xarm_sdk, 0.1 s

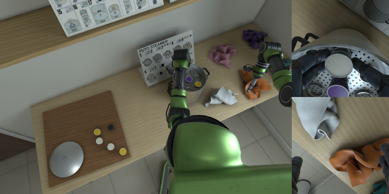R 696 -172 180, 7 1 -100, 100 0 7, 126, tips 0 -75 146, 12 74 147, -12 74 147. L 665 257 172, -11 5 -99, 89 -44 -12, 33, tips 0 25 144, 12 -25 146, -12 -26 146. Base. Camera 13 306 1131, 41 13 -90, 21 -98 -5
right.set_servo_cartesian([696.1, -172.5, 180.3, 176.0, -0.3, 90.0])
right.set_gripper_position(850)
right.move_thumb(0.0, -74.9, 145.6)
right.move_index(11.5, 73.6, 146.7)
right.move_middle(-11.5, 73.6, 146.7)
left.set_servo_cartesian([665.2, 257.3, 172.2, -173.1, 0.3, 63.8])
left.set_gripper_position(224)
left.move_thumb(0.0, 25.3, 144.3)
left.move_index(11.5, -24.5, 146.1)
left.move_middle(-11.5, -25.6, 146.1)
base.move(0.0, 0.0, 0.0)

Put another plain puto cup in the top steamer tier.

right.set_servo_cartesian([696.1, -172.7, 180.2, 176.0, -0.3, 90.0])
left.set_servo_cartesian([665.0, 257.4, 165.8, -173.2, 0.2, 63.8])
left.set_gripper_position(127)
left.move_thumb(0.0, 14.6, 141.2)
left.move_index(11.5, -14.9, 143.4)
left.move_middle(-11.5, -16.7, 143.4)
base.move(0.1, -0.1, 0.0)
